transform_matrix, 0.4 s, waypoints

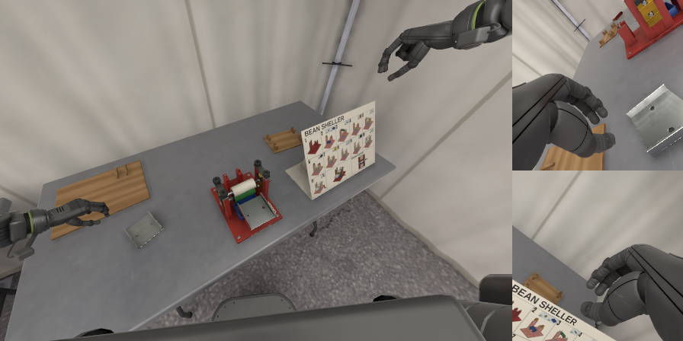R 543 -359 1230, 28 10 -96, 90 33 29, 16, tips 13 25 105, 20 53 105, 5 54 105, -8 34 55, -18 33 50. L 420 468 866, 19 -20 -96, -66 69 -28, 19, tips 13 -23 105, 19 -55 105, 5 -55 105, -8 -34 55, -18 -33 50. Base. Camera 130 -7 1397, 64 -6 -77, -9 -100 0
right matrix: -0.341 0.899 0.276 0.543 0.940 0.327 0.097 -0.359 -0.003 0.292 -0.956 1.230; gripper: 0.016; thumb: 0.013 0.025 0.105; index: 0.020 0.053 0.105; middle: 0.005 0.054 0.105; ring: -0.008 0.034 0.055; little: -0.018 0.033 0.050
left matrix: -0.722 -0.665 0.190 0.420 -0.692 0.693 -0.203 0.468 0.003 -0.278 -0.961 0.866; gripper: 0.019; thumb: 0.013 -0.023 0.105; index: 0.019 -0.055 0.105; middle: 0.005 -0.055 0.105; ring: -0.008 -0.034 0.055; little: -0.018 -0.033 0.050
base: 0.000 0.000 0.000

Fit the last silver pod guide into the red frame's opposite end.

right matrix: -0.341 0.898 0.277 0.542 0.940 0.327 0.097 -0.359 -0.004 0.294 -0.956 1.230; thumb: 0.013 0.026 0.105; ring: -0.009 0.034 0.056; little: -0.017 0.033 0.050
left matrix: -0.716 -0.668 0.202 0.389 -0.698 0.685 -0.207 0.424 0.000 -0.290 -0.957 0.820
